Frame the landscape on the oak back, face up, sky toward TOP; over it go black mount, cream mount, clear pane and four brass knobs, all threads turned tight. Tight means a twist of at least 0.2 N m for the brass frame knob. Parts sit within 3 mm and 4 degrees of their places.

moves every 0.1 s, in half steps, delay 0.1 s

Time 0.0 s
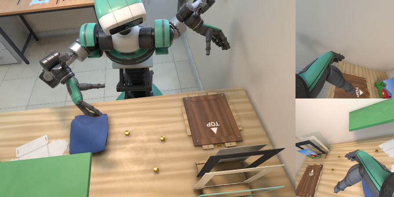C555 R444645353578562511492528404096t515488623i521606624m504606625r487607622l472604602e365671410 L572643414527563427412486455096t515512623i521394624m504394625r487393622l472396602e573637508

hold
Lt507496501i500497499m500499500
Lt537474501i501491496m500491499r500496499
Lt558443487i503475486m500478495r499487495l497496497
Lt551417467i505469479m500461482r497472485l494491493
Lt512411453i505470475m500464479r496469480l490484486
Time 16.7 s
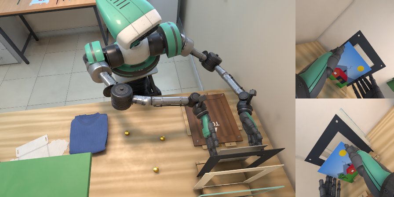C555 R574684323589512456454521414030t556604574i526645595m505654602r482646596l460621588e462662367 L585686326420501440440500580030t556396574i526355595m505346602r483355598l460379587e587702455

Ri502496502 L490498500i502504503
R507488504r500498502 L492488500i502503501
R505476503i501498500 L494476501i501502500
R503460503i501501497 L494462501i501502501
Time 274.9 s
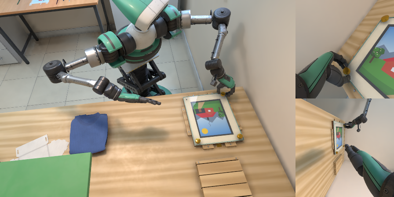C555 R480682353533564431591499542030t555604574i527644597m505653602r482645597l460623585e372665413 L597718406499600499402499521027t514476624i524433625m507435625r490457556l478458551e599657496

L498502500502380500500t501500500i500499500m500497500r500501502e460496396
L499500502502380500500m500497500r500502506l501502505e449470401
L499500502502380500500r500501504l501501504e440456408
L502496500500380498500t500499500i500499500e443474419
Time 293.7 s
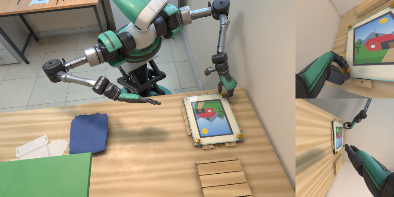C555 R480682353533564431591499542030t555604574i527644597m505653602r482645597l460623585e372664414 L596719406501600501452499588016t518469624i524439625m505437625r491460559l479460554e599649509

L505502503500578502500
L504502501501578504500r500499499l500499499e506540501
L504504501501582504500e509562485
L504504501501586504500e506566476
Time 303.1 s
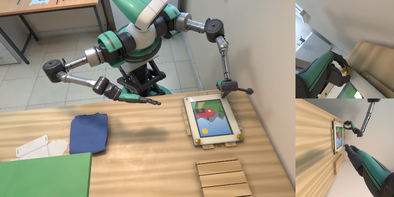C555 R480682353533564431591499542030t555604574i527644597m505653602r482645597l460623585e372664414 L597720406500600500465500406029t515475624i523432626m507431625r490459566l478461560e582653463

Lt500499501i500503500m500502500
Lt500496501i500506500m500505500
L500498500500502500500t500495500i500506500m500505500
Lt500494500i500506500m500505500
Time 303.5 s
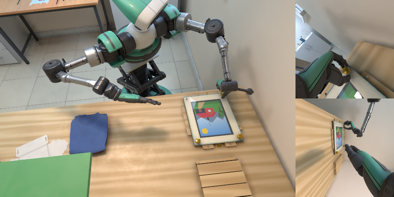C555 R480682353533564431591499542030t555604574i527644597m505653602r482645597l460623585e372664414 L597720406500600500465500406026t515474625i523434626m507433625r490459566l478461560e582653463

L500500500500508500500t500494500i500501500m500505500
L500500500500544500500t500496499i500504499m500502499e509474518
L500500500500588502500t501488496i499508497m499505497r500500498l501500498
L500498500500614502500t502480492i498513495m499509495r500500497
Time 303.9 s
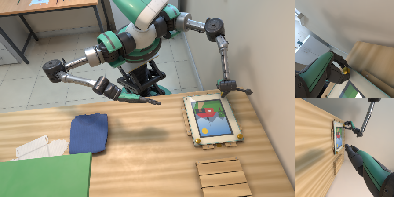C555 R480682353533564431591499542030t555604574i527644597m505653602r482645597l460623585e372664414 L597720406500600500453500412020t515471625i524436626m506436626r490459566l478461560e583651464

L500496500500620502500t502478492i498513496m499511496l501500497e534462570
L500496500500620500500t502478492i498512496r500500497l501500497
L498498500500620500500r500500497e535478592
L498500500500622502500t501478492l500500498e543506609
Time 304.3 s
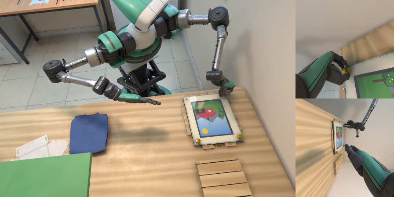C555 R480682353533564431591499542030t555604574i527644597m505653602r482645597l460623585e372664414 L597720406500600500403500477016t516470624i524439625m505438625r490459562l479461557e590644479

L499500502500622502500r500500497l500500498
L499500502500620502500
L499500502500620502500r500499497l500499498e516524597
L500500502500608502500
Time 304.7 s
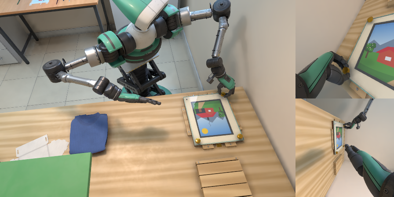C555 R480682353533564431590499543030t555604574i527644597m505653602r482645597l460623585e372664414 L596720406500600501420500560016t516469624i524439625m505438625r490460559l479461554e598647501

L501502504500594502500
L500502502500584502500t500479492r499499498l500499498
L500502502500580502500
L500502502501578504500e507544502
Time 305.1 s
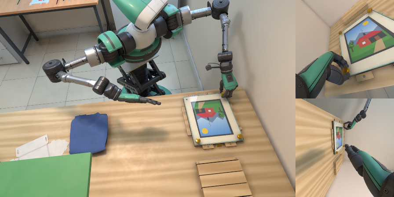C555 R480682353533564431591499542030t555604574i527644597m505653602r482645597l460623585e372664414 L596720406501600501480500598016t516469624i524439625m505438625r490459557l479460552e599651512

L500502502501582504500e508562492
L500502502500586502500e506564476
L500504502500594502500
L502504501502606501500
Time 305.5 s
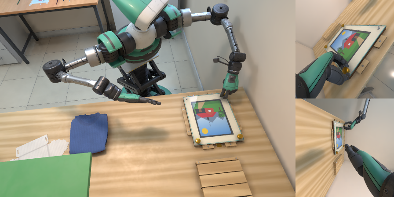C555 R480682353533564431591499542030t555604574i527644597m505653602r482645597l460623585e372664414 L597719406500600500537500593016t515469624i524439625m505438625r490458556l478459551e601662511

L500504500500594500500
L500504500500552500500
hold
hold
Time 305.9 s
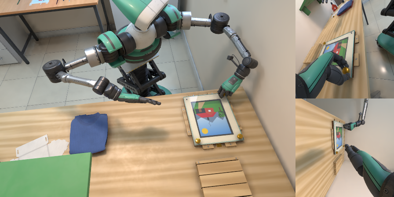C555 R480682353533564431591499542030t555604574i527644597m505653602r482645597l460623585e372664414 L597720406499600499583501556016t515469624i524439625m505438625r490458556l478459551e600666498

hold
Lt500488497i499506498m501505498r500499500
L500502500502490500500t500499500i500501500m500501500r500500499
L500502500503452497500t500501500i500499500m500499500r500501500
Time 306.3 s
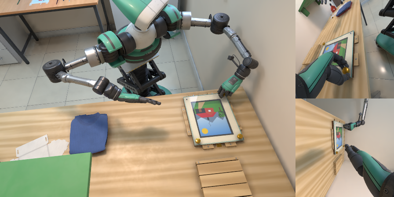C555 R480682353533564431591499542030t555604574i527644597m505653602r482645597l460623585e372664414 L597720406499600499583501556017t515470624i524439625m505438625r490458556l478459551e600666498

L502500501503412497500t500501500i500498500m499498500r500501500e506480575
L500498502500398498500t500501500i500497500m500498500
L500496500498404499500t500502500i499497500m500498500r500499500
L500496500500410498500t500503500i499497500m500497500
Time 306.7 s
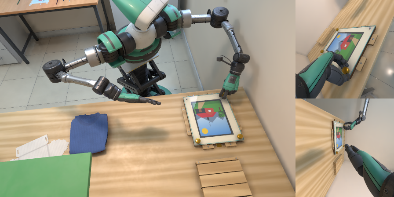C555 R480682353533564431591499542030t555604574i527644597m505653602r482645597l460623585e372664414 L597719406500600501538500593022t515472624i525436625m505435625r490459556l478459551e601664509

L500498498500412498500m500497500e497472521
L498498499500412498500
L498496499500408498500
L500500498500400498500i500498500r500502503l501502502
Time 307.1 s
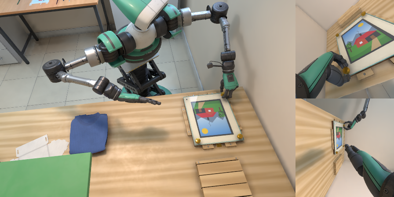C555 R480682353533564431591499542030t555604574i527644597m505653602r482645597l460623585e372664414 L596719406500600501475499597027t515474624i524433625m505432625r490458556l478459551e600659514

L501498498500392498500m501500500r500501506l500502505
L500498498500384498500r500501505l500501504
L500498498500380498500l500500503
L500498498501380496500r500500502l501500502e479492388
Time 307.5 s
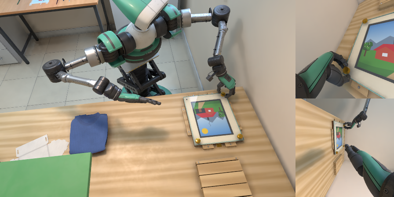C555 R480682353533564431591499542030t555604574i527644597m505653602r482645597l460623585e372664414 L597719406499600500414499551028t515475624i524431625m506432625r490459561l478461555e600658503

L500498500501380498500r500500502
L500498500501380498500r500500502l501500502e467506397
L498500500502380500500r500500502l500500502e455484400
L498500500502380500500r500500502e443460403
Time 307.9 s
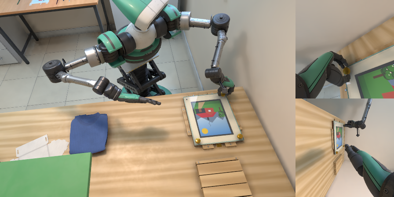C555 R480682353533564431591499542030t555604574i527644597m505653602r482645597l460623585e372664414 L597719406500600499402500478028t515475624i524431625m506432625r490459563l479461557e595658482

L500496500500378500500r500500502l500500502e442466413
L500500500500384500500r500500502e447490428
L500500500500424500500
L500498500500470500500
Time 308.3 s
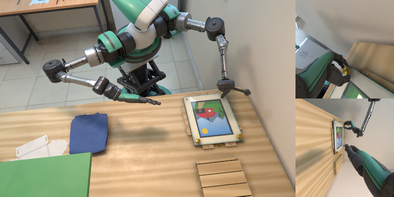C555 R480682353533564431591499542030t555604574i527644597m505653602r482645597l460623585e372664414 L597720406500600500460500408028t515475624i524431625m506432625r490459566l479461560e583652465

hold
hold
Lt500498500i500503500m501502500
L500502500500502500500t500493500i500508500m501508500
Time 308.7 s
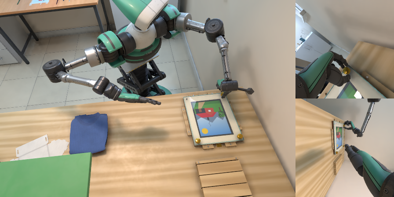C555 R480682353533564431591499542030t555604574i527644597m505653602r482645597l460623585e372664414 L597720406500600500466500406028t515475624i524431625m506432625r490459566l479461560e582653463

Li500507500m500506500
L500500500500510500500t501489497i499505498m499505498r500500499l500500499
L500498500500550500500t503474490i498511495m499511494r500500497l501500497e511478518
L500500500500592500500t505460480i497519492m499518490
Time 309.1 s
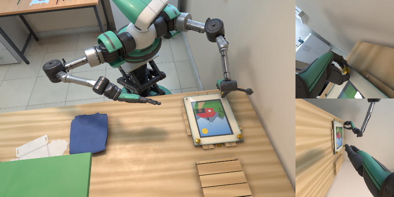C555 R480682353533564431591499542030t555604574i527644597m505653602r482645597l460623585e372664414 L597720406500600500459500409019t515470624i524436625m506436625r490459566l478461559e582653463

L500498502500614500500t505461480i497520492m499519490r500500497e531458558
L502498501502620500500t505461480i497521492m499520491r500500497l501500497
L502498500502622501500m500519491e535466582
L502498501500614502500m502517492r500500497
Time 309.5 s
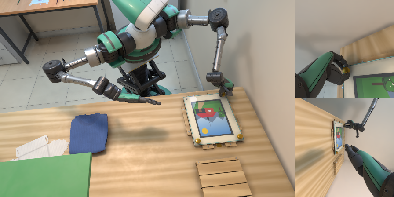C555 R480682353533564431591499542030t555604574i527644597m505653602r482645597l460623585e372664414 L596720405500600500405500468014t516467623i524438624m503439624r490460562l479461556e588646474

L500498502500572500500t503462480m503517491r500500497l500500498
L502498500500528498500
hold
Lt501461480m498518491r500499498l500499498
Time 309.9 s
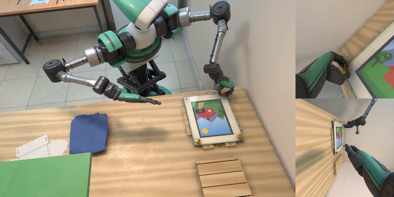C555 R480682353533564431591499542030t555604574i527644597m505653602r482645597l460623585e372664414 L596720406500600501401500512015t518468624i526438625m507438625r490460559l479461553e593643486

L501498498498506500500
L502500500500546502500e520516547
L502500500500584502500r499499499l500499499
L502500501500566500500
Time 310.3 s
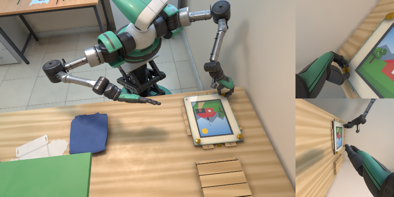C555 R480682353533564431590499543030t555604574i527644597m505653602r482645597l460623585e372664414 L596720406500600501406500533014t516467623i525439625m505438625r491459557l479460552e595644490

L504500499498528500500
Lt502462480m500519490r500498499l500499500
hold
L502500500500504500500
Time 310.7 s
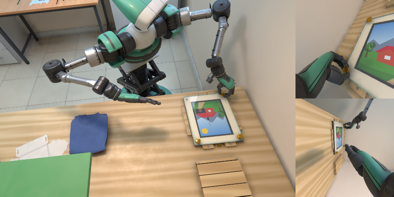C555 R480682353533564431591499542030t555604574i527644597m505653602r482645597l460623585e372664414 L596720406500600500415500553014t516468624i525439625m506438625r490457556l478459551e597646499

L502500500500532502500
L500502500500564502500
L502502500500582502500e511534561
L502502500500586502500
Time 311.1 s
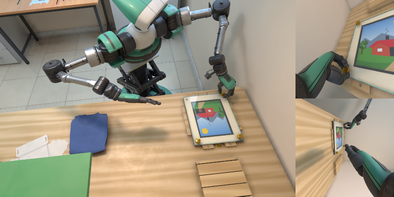C555 R480682353533564431590499543030t555604574i527644597m505653602r482645597l460623585e372664414 L596720406500600500435500576014t516467623i525439625m506437625r490457556l478458551e599648504

L502502500500582502500
L500502500500570502500
L500502500500544500500
hold
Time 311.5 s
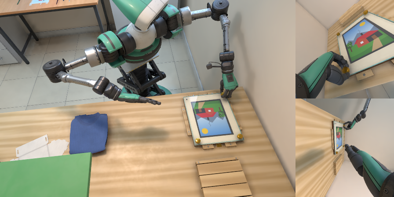C555 R480682353533564431591499542030t555604574i527644597m505653602r482645597l460623585e372664414 L597720406500600500483500599014t516468624i525439625m506437624r490457556l478458551e600653513

L500502498
hold
L500502498500504502500e499492496
L500502500500528502500
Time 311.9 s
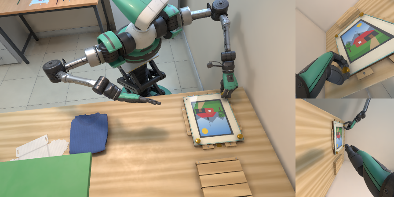C555 R480682353533564431591499542030t555604574i527644597m505653602r482645597l460623585e372664414 L597720406501600500487500599014t516468624i525439625m506437624r490457556l478458551e600654513

L500502500500554502500
L500504500502572501500t501462480m499519491
L500504500502580501500
L500502500502586501500
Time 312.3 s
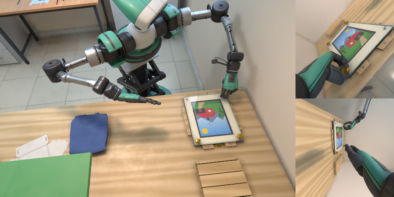C555 R480682353533564431591499542030t555604574i527644597m505653602r482645597l460623585e372664414 L597720406500600500527500596014t515467623i525439624m505438624r490457556l478458551e600656512

L500502498500586502500
L500502498500558502500
hold
hold
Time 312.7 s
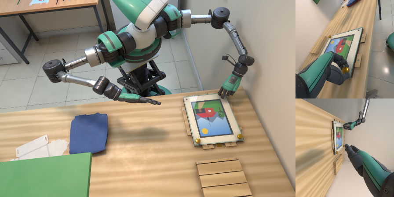C555 R480682353533564431591499543030t555604574i527644597m505653602r482645597l460623585e372664414 L597720406500600500568500573014t515467623i525439624m504438624r490457556l478458551e600661504

hold
Lt500479493i497510497m501510496
L498502499502498500500t500499500i500501500m500501500e500492498
L498502499502496500500t500501500i500499500m500499500
L500502500502490500500t500501499i500498500m500498500
